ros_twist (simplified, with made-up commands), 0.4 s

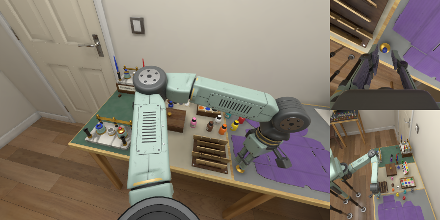R 437 -340 68, 0 1 -100, 18 -98 -1, 30. Base. Camera 239 -10 547, 73 -8 -68, -11 -99 0

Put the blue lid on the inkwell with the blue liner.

twist: {linear: {x: -0.001, y: -0.002, z: -0.013}, angular: {x: 0.00, y: 0.00, z: 0.00}}
gripper: {position: 0.030}
cmd_vel: {linear: {x: 0.000, y: 0.000}, angular: {z: 0.000}}
